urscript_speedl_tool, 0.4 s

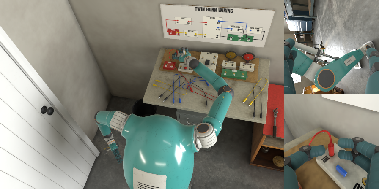R 25 1416 1323, -43 32 84, 88 -5 47, 20, tips 0 -19 129, 12 18 131, -12 18 131. L -478 1885 702, 40 38 -83, -21 93 32, 126, tips 0 75 145, 12 -74 147, -12 -74 147. Base. Camera 2340, -13 82 56, 99 16 0

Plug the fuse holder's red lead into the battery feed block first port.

speedl(in_tool([0.003, -0.027, -0.158, 0.00, -0.43, 0.10]), a=5) # right
rq_move(215) # right
set_thumb([0.000, 0.000, 0.000]) # right
set_index([0.000, 0.000, 0.000]) # right
set_middle([0.000, 0.000, 0.000]) # right
speedl(in_tool([0.000, 0.000, 0.000, 0.00, 0.00, 0.00]), a=5) # left
rq_move(0) # left
set_thumb([0.000, 0.000, 0.000]) # left
set_index([0.000, 0.000, 0.000]) # left
set_middle([0.000, 0.000, 0.000]) # left
set_base([0.000, 0.000, 0.000])
